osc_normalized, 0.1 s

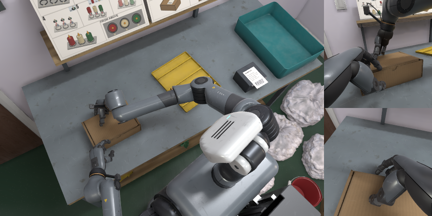R 605 111 82, -15 49 -86, 88 -32 -34, 36, tips 13 10 123, 27 83 125, 6 44 75, -13 40 67. L 457 159 80, 28 -61 -74, -90 12 -43, 18, tips 17 -23 123, 26 -70 125, 6 -45 76, -13 -40 67. Base. Camera 59 226 1189, 32 -30 -90, -64 -76 3

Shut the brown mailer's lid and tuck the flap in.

[0.000, 0.000, 0.000, 0.000, 0.000, 0.000, 0.24, 0.010, 0.002, 0.000, 0.000, 0.000, 0.000, 0.000, 0.000, 0.000, 0.000, 0.000, 0.000, 0.000, 0.000, 0.000, 0.000, 0.000, 0.000, 0.65, 0.000, 0.000, 0.000, 0.000, 0.000, 0.000, 0.000, 0.000, 0.000, 0.000, 0.000, 0.000, 0.000, 0.000, 0.000]
